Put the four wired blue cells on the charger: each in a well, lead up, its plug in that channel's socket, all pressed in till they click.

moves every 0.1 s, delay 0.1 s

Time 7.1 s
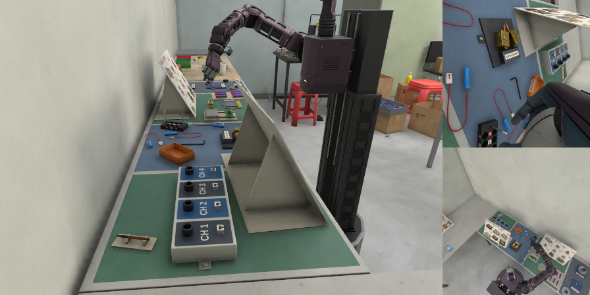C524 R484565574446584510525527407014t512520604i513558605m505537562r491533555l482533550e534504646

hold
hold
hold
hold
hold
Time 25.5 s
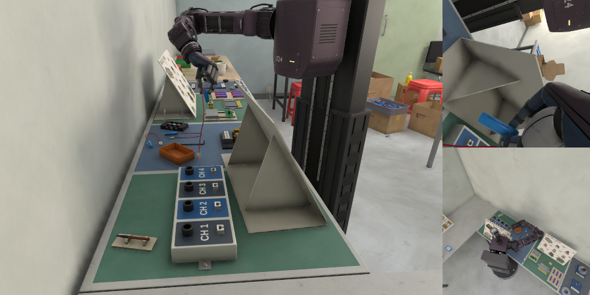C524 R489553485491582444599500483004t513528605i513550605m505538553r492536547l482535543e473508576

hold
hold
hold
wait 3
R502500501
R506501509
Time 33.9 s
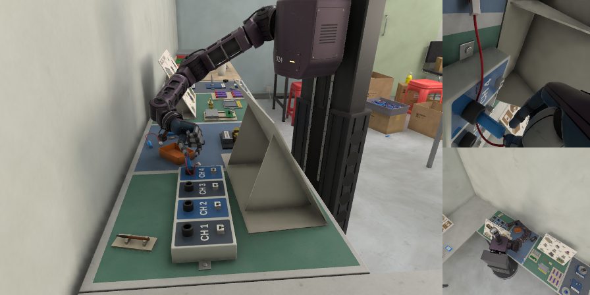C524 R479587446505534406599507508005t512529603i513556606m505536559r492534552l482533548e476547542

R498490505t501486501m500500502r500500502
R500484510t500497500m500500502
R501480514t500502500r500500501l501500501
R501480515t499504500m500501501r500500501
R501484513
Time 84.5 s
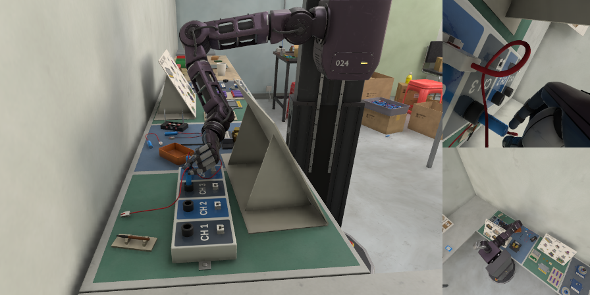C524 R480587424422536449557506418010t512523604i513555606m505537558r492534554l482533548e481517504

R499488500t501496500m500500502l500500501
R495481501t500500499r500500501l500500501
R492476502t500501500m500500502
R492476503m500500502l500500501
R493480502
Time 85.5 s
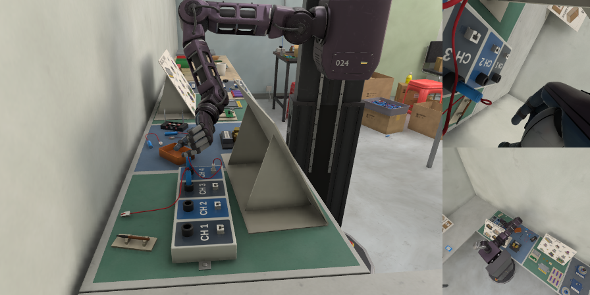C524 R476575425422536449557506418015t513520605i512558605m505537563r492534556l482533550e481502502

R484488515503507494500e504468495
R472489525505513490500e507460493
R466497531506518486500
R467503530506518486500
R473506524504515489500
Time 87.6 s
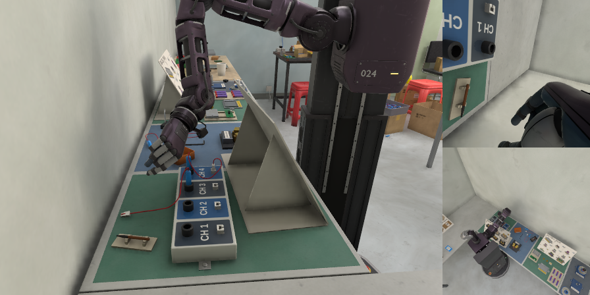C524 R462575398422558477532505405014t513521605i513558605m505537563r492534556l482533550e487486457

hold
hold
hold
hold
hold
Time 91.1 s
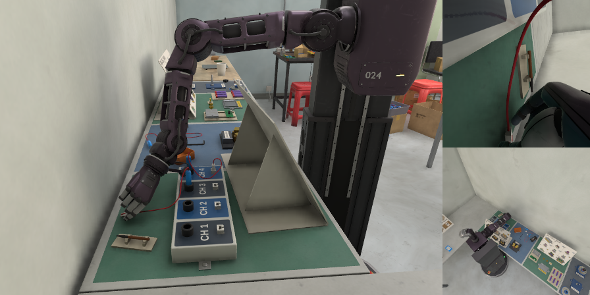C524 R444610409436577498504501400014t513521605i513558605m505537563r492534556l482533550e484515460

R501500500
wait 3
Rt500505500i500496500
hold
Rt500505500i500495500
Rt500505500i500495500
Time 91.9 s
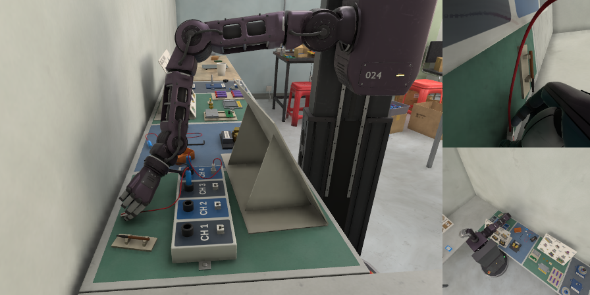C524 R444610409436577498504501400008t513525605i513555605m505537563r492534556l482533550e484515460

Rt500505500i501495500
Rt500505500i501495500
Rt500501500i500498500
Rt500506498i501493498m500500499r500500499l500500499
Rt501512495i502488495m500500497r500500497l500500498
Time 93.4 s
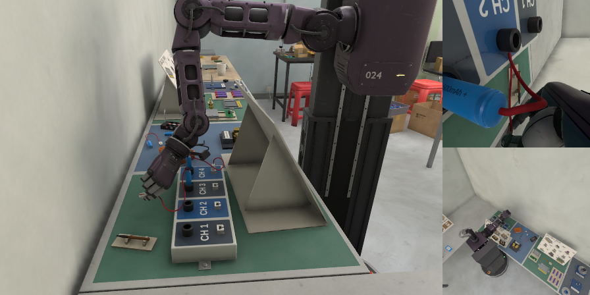C524 R458594412428567515502523403001t513530604i513550605m506537554r492534549l482534544e485498458

R507476504522499509500t501511496i502489496l500501499e504479484
R506476504524498509500t501506498i501494498
R505476504527497507500r499501500
R504475505529496506500t501508497i501492497
R504475505531495505500t501510497i502490497
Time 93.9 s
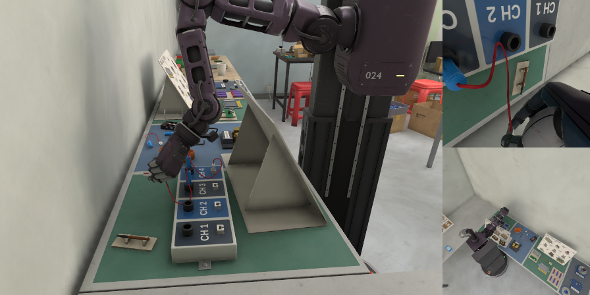C524 R460583414419548534500557418002t513529604i513550605m506538553r492535548l482535543e487487449

R504476506532494504500t501511496i502489496r500501499
R505478505533493502500t501513496i502488496e518476459
R505479505532493500500t501514495i502486495e522478457
R505480505532492497500
R506482505532491495500
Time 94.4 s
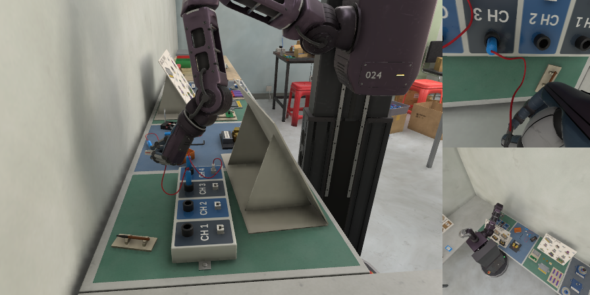C524 R461571418413523543504592460002t513530604i513550605m506538553r492536547l482535543e497476430

R506484504530490492500e512493483
R507487503529490490500e505498493
R508489504529489488500t501511497i502489496e498502501
R509490504529488487500t500507498i501493498e500502498
R510492502527487484500t500508497i501491497
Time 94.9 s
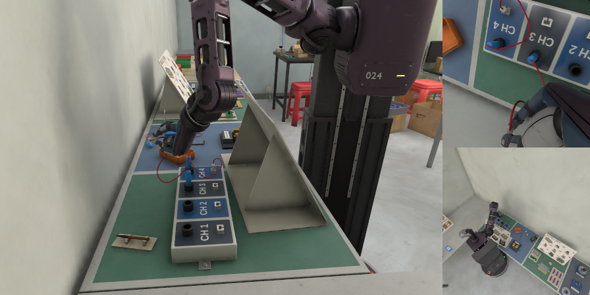C524 R465564419408516536522597513002t513530604i514550605m506538553r492536547l482535543e500474425

R511494501525487483500t501510496i501490496
R512497501523486481500t501512496i502488496
R513500501521486479500t501513495i502487495
R514502502520485478500t501514495
R514503502519485477500e501500497
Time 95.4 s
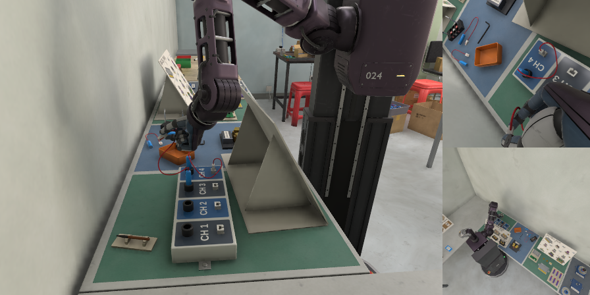C524 R470563419409534524541572556002t513530604i513550605m506538553r492536547l482535543e501474424

R515505502517484477500e501500497
R516506501515483476500i502486495e498502501
R517509503513482475500
R517511504511481475500
R518513505510481475500e493506508
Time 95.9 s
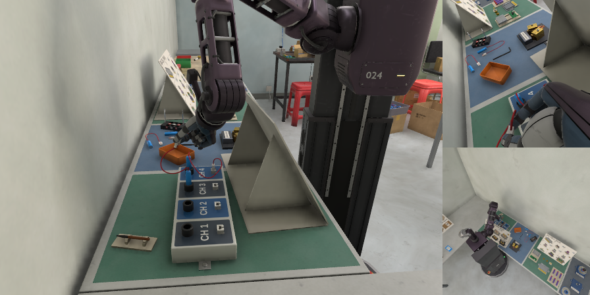C524 R478567420424564512543535583002t513530604i513550605m506538553r492536547l482535543e499475425

R519513505510480475500e499502500
R519515505508479475500e499503499
R519517506507479475500
R518521508506478476500
R517524509505479477500
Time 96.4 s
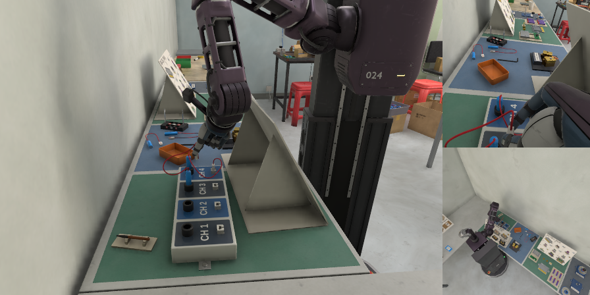C524 R488576422456590501519508598002t513530604i513550605m506538553r492536547l482535543e497478427

R515528508504481480500t501511497i502488496
R512529505503485485500t501510497i502490496
R508529504502490490500t500505499i501494498
R505524502500494494500t500507498i501493498
R502515501t500509497i501491497
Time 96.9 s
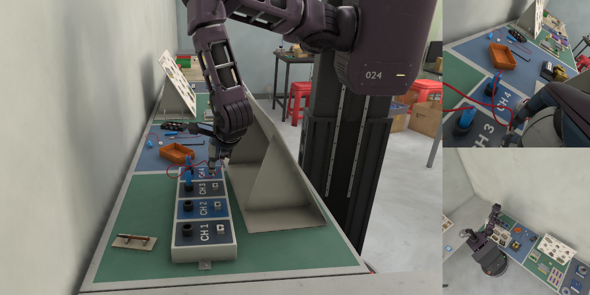C524 R494590425482598499494500600002t513529604i513550605m506538553r492536547l482535543e493489426

Rt501511496i502490496
Rt501506498i501494498
Rm500500501r500500501
Rl500500501
R502500500500502502500t500505499i500495499m500499502r500499501l500499501
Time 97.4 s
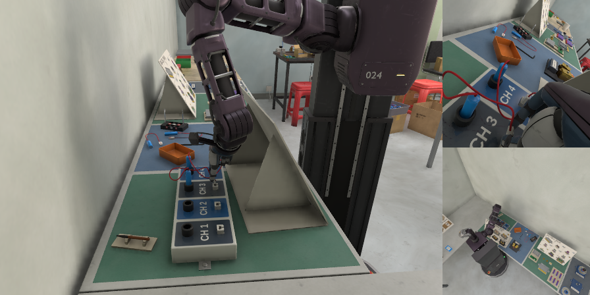C524 R494593425483599498492501600003t513529604i513550605m506538553r492536547l482535543e493490426

R502501500499506505500t500504499i500496499r500499502l500499502
R503502500499510507500m500499502
R503502499498511508500m500500502
R503502500498509507500r500500501l501500501
R502503500
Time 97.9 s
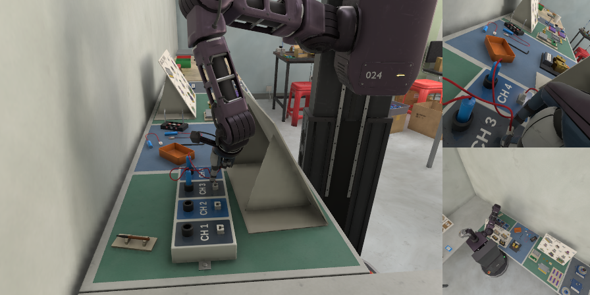C524 R495594425473596499505503600002t513529604i513550605m506537556r492535550l482534545e494492424

R502503500
R502503500
R503502501
R503501501
R504501501
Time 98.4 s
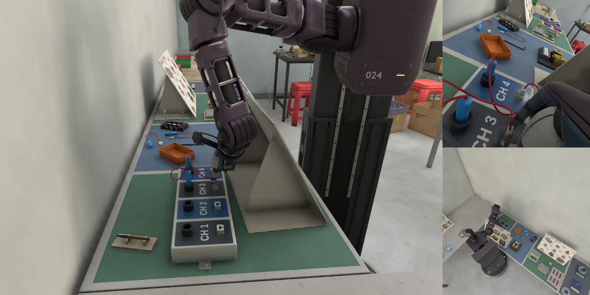C524 R496595425471596499507503600002t513529604i513550605m506537556r492535550l482534546e494493423

R504500500
R504500500
Rt499505499
Ri501494498
Rr500500499l500500499
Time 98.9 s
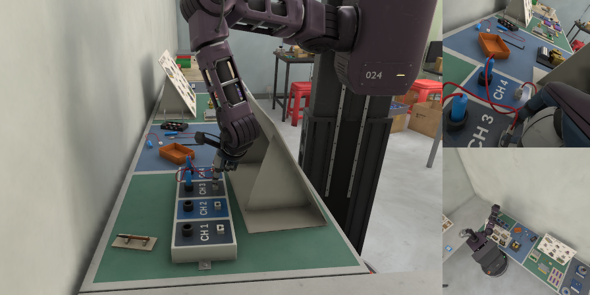C524 R497595425471596499507503600002t514529604i513550605m506537556r492535550l482534546e494493422

Rt499506498m500500499
hold
R501501500501499500500t499508498i501493498
R502501500502494500500t500514495i502487495
R503502500503490500500t501520492i503481492m500500499r500501499l500500499
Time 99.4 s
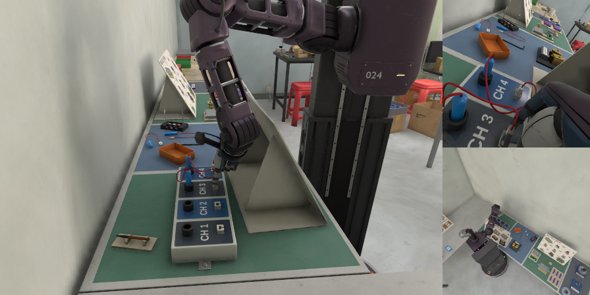C524 R497595425471596499506503600002t514529604i513549605m506537556r492535549l482534545e494493421

R504502500504488501500m500501498r500501498l500501499
R503502500503490501500i502481491
R500502501498500500500l500501499
R498503502494509498500t503518493i497481491m500500499
R497503501495510498500
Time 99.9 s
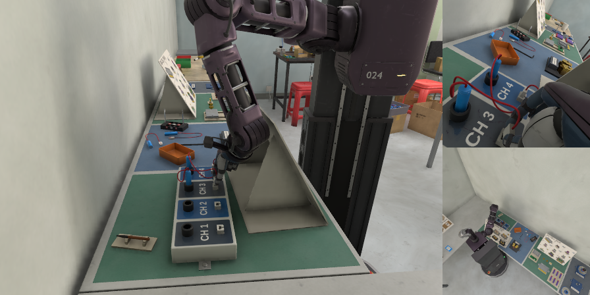C524 R497595425471596498496501600001t511530604i514549605m506538554r492536548l482535543e495493420

R497503500499506499500t505519493i502481492
R500502499501500500500
R502502500501496500500
hold
Rt503520492i498481491
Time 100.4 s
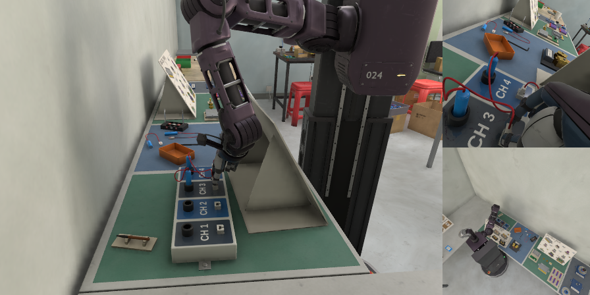C524 R497596425472596497500503600001t514530604i519548605m506538553r492536548l482535543e494493421

hold
hold
Ri503483492
hold
R500502499502496498500
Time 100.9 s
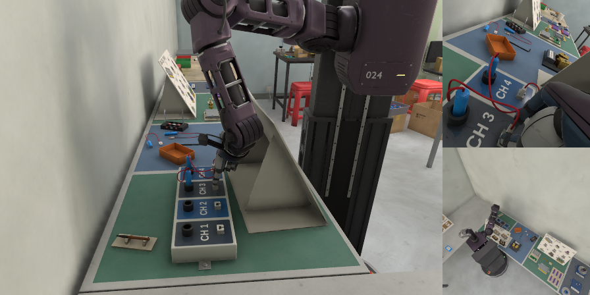C524 R497596425472596497499503600001t515529604i513548605m506538553r492536548l482535543e494493421

R500502499506489493500
R501502499508484488500
R501503499508484486500
R501503499505491488500
R500503500500502493500t497519492i503482492
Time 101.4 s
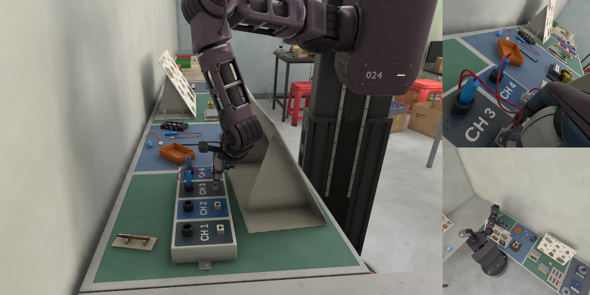C524 R497596425488599503479495598000t518531604i513549605m506538553r492536548l482535543e494494421

R500503501496510496500
R498503501495512498500
R497503501497511499500
R497502500500509500500
R498502500501504500500
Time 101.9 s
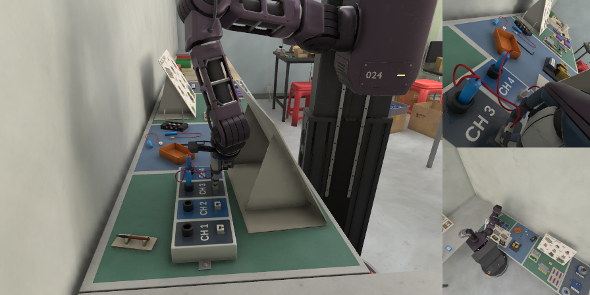C524 R497596425492600500495500600001t515530604i518549605m506538553r492536548l482535543e491494428

R500502500501496500500
R502502501501492500500
hold
R501502501500498500500
hold
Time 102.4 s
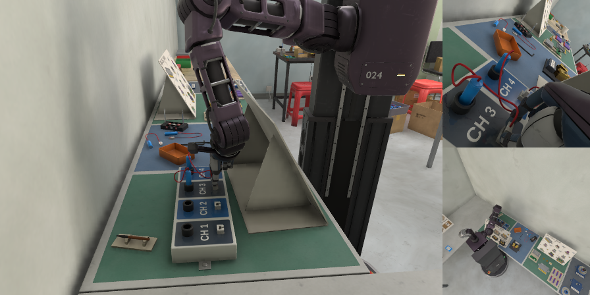C524 R497596425492600501490498600001t516530604i518549605m506538553r492536548l482535543e492494426

hold
R503502500502506500500
R504503500503513500500
R504504500504515500500
R504504500503512500500
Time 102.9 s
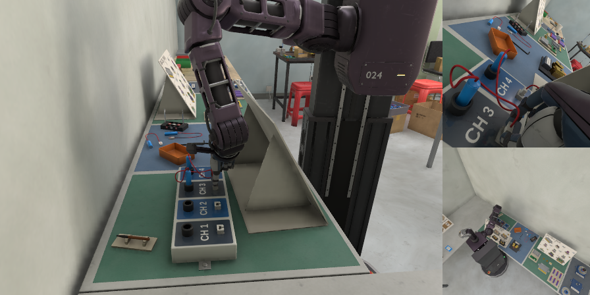C524 R497596425492600504501496600000t515530604i519549605m506538553r492536548l482535543e491496426

R503503501499503500500
R503503502496494499500
R501503502495488499500
R499503501496487500500e501496499
R498502500498490500500
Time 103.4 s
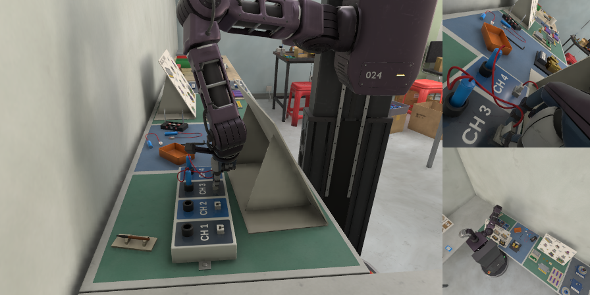C524 R498597425492600500495500600000t514531604i519549605m506538553r492536548l482535543e491495427

R498502500501493500500
R499503500502500500500
R501503500501506500500
R501502500500507500500
hold
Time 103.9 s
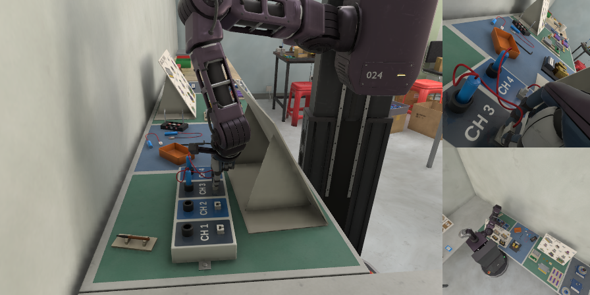C524 R497597425492600501496499600000t514531604i519549605m506538553r492536548l482535543e491495427

hold
R501500500
R501499500t501512495i498486494m500499502r500500501l500499501
R501498501t500501499i496497498m500500505r500500503l500499503
R501498501t499493501i495506500m499499508r500498506l501497505
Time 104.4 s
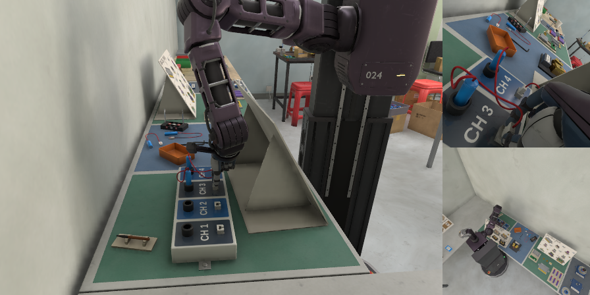C524 R497596425492600501497499600001t513530604i517549605m506537554r492536548l482535544e491495427

R500496501t499492501i496508501m499500507r500499504l501498505
R498495501t500492501i497508501
R498496501t500496500i499504500m500500502r500500502l500500502
Rt500499500i499500500
Ri500499500
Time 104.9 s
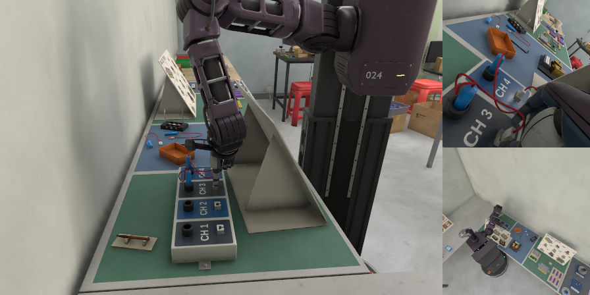C524 R496595426492600501497499600013t512521605i512557606m505537562r492534554l482532550e491494429

Rt500501500r500500501
hold
R502500500t500506500i500494500r500499501
R504500501
Rt500505500i501494500
Rt500505500i501493500
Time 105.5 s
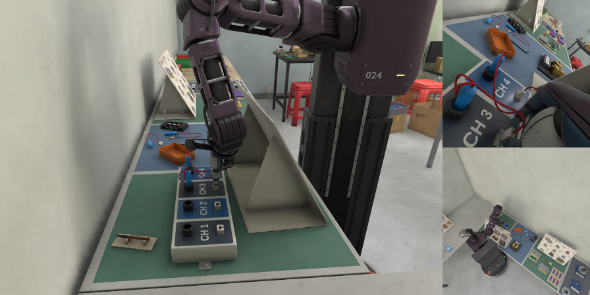C524 R497595426492600501497499600006t512526605i513552606m505537562r492534555l482533550e491494428

Rt500505500i501494500
Rt500502499
Rt501511497i502488496m500500499r500500499
Rt502520493i503481492m500500497r500500498l500500498
Rt502525490i504476488r500500497l501500498
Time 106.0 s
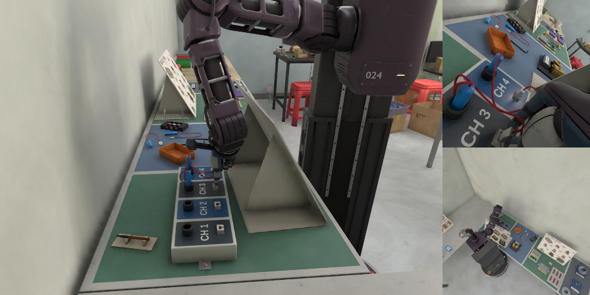C524 R497595426492600501497499600002t512527605i514548606m505537562r492533555l482533550e491494428

Rt503525490i503477489m500500497
Rm500500497r500500498l501501498
Rr500500498
Rm500500497r500500498l500500498
hold
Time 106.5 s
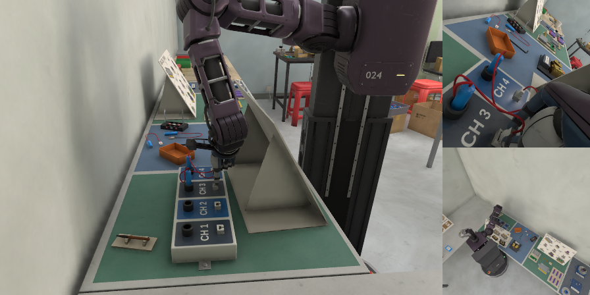C524 R497595426492600501497499600001t512528605i514547606m505537557r492533551l483533546e491494429

R501500500500501499500m500500498r500500498l500500498
R501499500500503497500m500500498r500500498
R501499500500506496500
R500500501500508496500
R500501501500506498500m500501498r499501499l500501499
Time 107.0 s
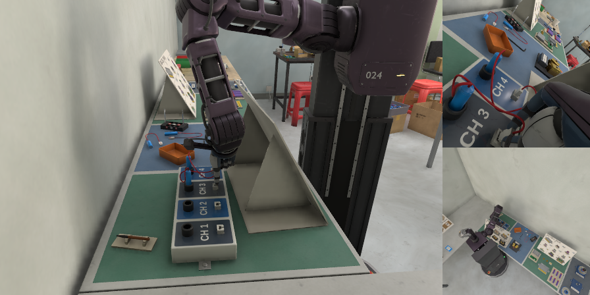C524 R497595426496600501503499600001t512528605i514547606m505537554r492533549l482533544e490494432

R500503500501501499500
R501503499505493500500
R501503498509487501500
R501503499504494501500r500501499l500501499e506503484
R501504501496505500500
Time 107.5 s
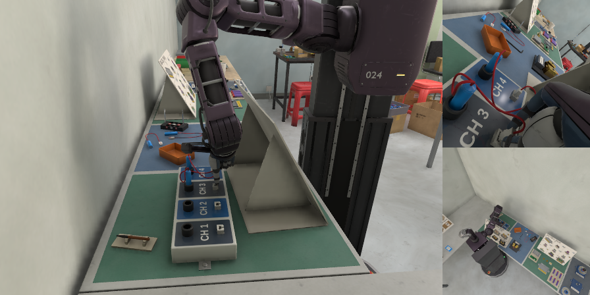C524 R497595426496600509496491600002t512528605i514547606m505538552r491534548l482534544e492495426

R499503503491511499500
R497503503491512500500
R496503501496510500500
R497503499502507500500
R500503499503499500500
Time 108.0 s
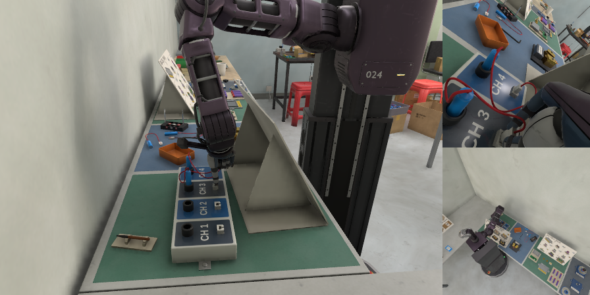C524 R496595426497600499512501599001t510529605i514547606m505538552r492535547l482535543e489496434

R502503499502493500500
R502502500500493500500
hold
hold
R500503499507499495500
